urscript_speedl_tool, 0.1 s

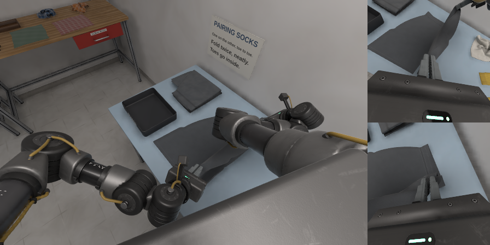R 368 626 467, -27 82 51, 88 -1 47, 8. L 48 563 212, 44 62 65, 85 -4 -53, 4. Base. Head -20 54. Camera 1591, 0 81 59, 100 0 0

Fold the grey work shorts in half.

speedl(in_tool([-0.026, -0.015, -0.018, 0.00, 0.00, 0.00]), a=5) # right
rq_move(243) # right
speedl(in_tool([-0.024, 0.027, -0.027, 0.03, 0.02, -0.04]), a=5) # left
rq_move(250) # left
set_base([0.056, 0.000, -0.03])
set_head([0.00, 0.00])
